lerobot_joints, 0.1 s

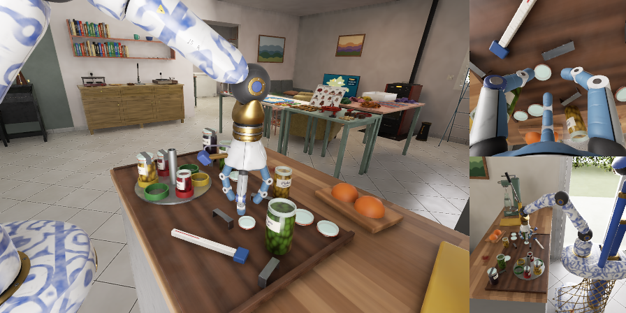R joints -7 30 -22 97 13 56 -66, 526 -82 75, -1 1 -100, 70 72 0, 50, tips 0 -33 146, 28 17 146, -28 16 146. Torso joints 570. Base. Camera 244 -432 366, 54 75 -38, 81 -58 3
{"j1.pos": -6.5, "j2.pos": 29.7, "j3.pos": -22.0, "j4.pos": 97.4, "j5.pos": 13.2, "j6.pos": 56.0, "j7.pos": -66.1, "grip.pos": 35, "thumb_x.pos": 0.0, "thumb_y.pos": -32.6, "thumb_z.pos": 146.5, "index_x.pos": 28.5, "index_y.pos": 16.7, "index_z.pos": 146.3, "middle_x.pos": -28.5, "middle_y.pos": 16.4, "middle_z.pos": 146.3, "t1.pos": 570.1, "forward.pos": 0.0, "left.pos": 0.0, "turn_left.pos": 0.0}

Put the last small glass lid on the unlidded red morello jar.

{"j1.pos": -5.1, "j2.pos": 31.3, "j3.pos": -21.9, "j4.pos": 97.1, "j5.pos": 13.8, "j6.pos": 54.4, "j7.pos": -66.8, "grip.pos": 35, "thumb_x.pos": 0.0, "thumb_y.pos": -32.6, "thumb_z.pos": 146.5, "index_x.pos": 28.6, "index_y.pos": 16.6, "index_z.pos": 146.3, "middle_x.pos": -28.6, "middle_y.pos": 16.4, "middle_z.pos": 146.3, "t1.pos": 570.2, "forward.pos": 0.1, "left.pos": 0.1, "turn_left.pos": 0.0}
